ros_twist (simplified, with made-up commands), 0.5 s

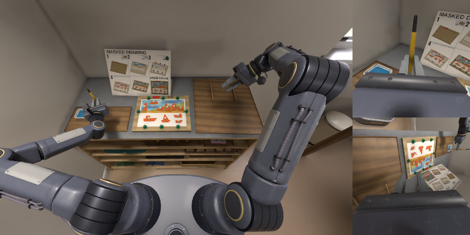R 559 -245 271, -1 64 -77, -1 77 64, 28. L 572 456 150, 91 38 -14, 39 -92 3, 11. Base. Head 0 56. Camera 44 1 768, 56 0 -83, 0 -100 0

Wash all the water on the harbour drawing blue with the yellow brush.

right_twist: {linear: {x: 0.000, y: 0.000, z: 0.000}, angular: {x: 0.00, y: 0.00, z: 0.00}}
right_gripper: {position: 0.028}
left_twist: {linear: {x: -0.002, y: -0.241, z: 0.000}, angular: {x: -0.05, y: -0.01, z: -0.40}}
left_gripper: {position: 0.000}
cmd_vel: {linear: {x: 0.000, y: 0.000}, angular: {z: 0.000}}
head: {pan: 0.00, tilt: 0.00}
